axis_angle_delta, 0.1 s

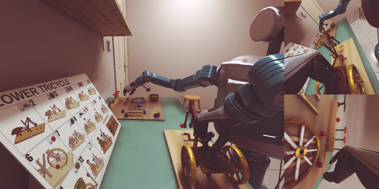R 262 -790 856, -24 -66 -71, 94 -34 0, 19, tips 15 23 125, 16 70 126, 6 44 74. L 579 -76 892, 0 -1 -100, 29 96 -1, 0, tips 15 -37 124, 16 -56 125, 6 -44 74. Base. Camera 923 10 1121, -69 -67 -25, -69 72 -1

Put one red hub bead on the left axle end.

right position: 0.1 0.1 -1.9; rotation: 0.91 0.35 0.23 0.2; gripper: 1.9; thumb: 0.0 0.0 0.0; index: 0.0 0.0 0.0; middle: 0.0 0.0 0.0
left position: 0.1 0.1 -1.5; rotation: 0.99 0.09 0.09 0.5; thumb: 0.0 0.0 0.1; index: -0.1 -0.3 0.0; middle: 0.0 0.0 -0.1
base: 0.0 0.0 0.0
